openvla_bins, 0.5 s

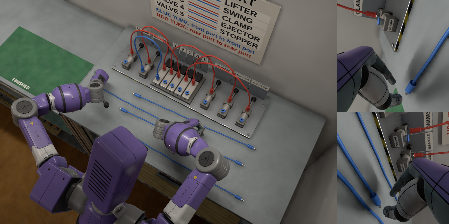R 138 110 1540, 59 63 50, 51 -78 36, 11, tips 15 28 124, 15 65 126, 6 43 74, -10 40 66. L -349 -147 1681, -55 2 83, -52 78 -36, 11, tips 15 -29 124, 15 -65 126, 7 -44 74, -10 -40 66. Base. Camera 1482, -3 -44 -90

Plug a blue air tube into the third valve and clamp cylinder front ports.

130 134 148 135 143 121 29 128 128 128 128 128 128 128 128 128 128 128 128 131 142 154 145 129 133 29 128 128 128 128 128 128 128 128 128 128 128 128 128 128 128
